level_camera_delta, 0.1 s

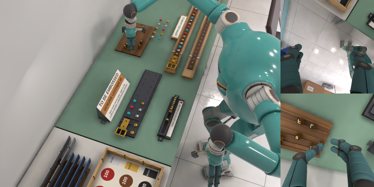R -53 1319 1316, -1 100 -4, 6 -4 -100, 18, tips 0 -18 146, 12 17 146, -12 17 147. L 258 1159 523, 0 100 0, -9 0 100, 126, tips 0 75 145, 12 -74 147, -12 -74 147. Base. Camera 1394, 0 80 60, 100 0 0

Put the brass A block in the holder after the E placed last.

R493509515501505501499t500500500i500499500m500500500 L500500500 B500500500
